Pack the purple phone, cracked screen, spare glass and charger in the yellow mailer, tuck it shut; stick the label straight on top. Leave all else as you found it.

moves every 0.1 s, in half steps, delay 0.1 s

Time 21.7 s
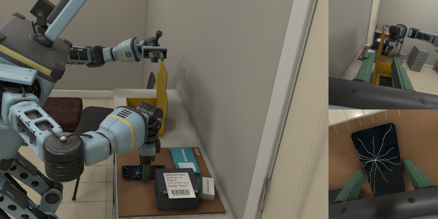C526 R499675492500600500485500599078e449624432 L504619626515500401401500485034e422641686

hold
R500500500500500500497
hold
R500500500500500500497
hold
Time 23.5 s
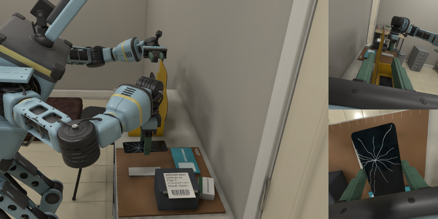C526 R498656508500600500469500595067e460618443 L504619626515500401401500485034e422641686

R492494600502444500500e548490566
R492500604502442500500
R492500602502442500500
R490500604502442498500
R490500602502442498500
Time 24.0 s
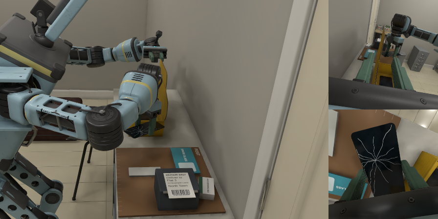C526 R496655536500600500425500566067e472617463 L504619626515501401401500485034e422641686

R492500602502442500500e530494590
R492500604500442500500e526492595
R492500604502442498500e520496594
R490500602502444498500e513496595
R491500598502446498500e507494594
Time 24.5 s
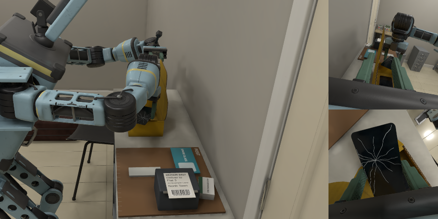C526 R493655564500600500402500518067e479616489 L504619626515501401401500485034e422641686

R492500592502448498500
R495500572502460498500
R496500548502472500500
R498500524500486500500
hold
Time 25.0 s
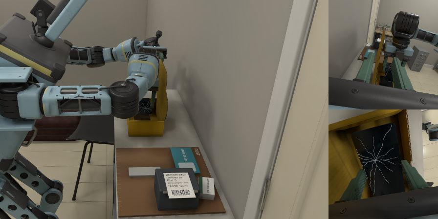C526 R492655580500600500401500485067e478615505 L504619626515500401401500485034e422641686

hold
hold
R503512509
R503526519
R503548523
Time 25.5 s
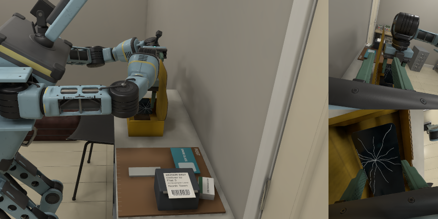C526 R492658582500600500401500485067e478616507 L504619626515501401401500485034e422641686

R505564521
R502566512
R501556504e498524500
R500542498
R500530498
